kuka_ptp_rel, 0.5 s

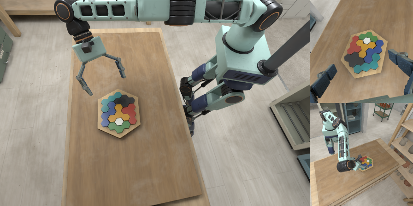R joints -30 79 -54 42 82 106 43, 572 292 146, -45 46 -76, 72 70 0, 138. Torso joints 400. Base. Camera 409 640 719, -5 -47 -88, -99 -11 12

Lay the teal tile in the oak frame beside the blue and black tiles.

PTP_REL {A1 0.44, A2 -2.78, A3 2.94, A4 0.60, A5 -3.54, A6 0.11, A7 0.78}
SET_torso({t1 -1.2})
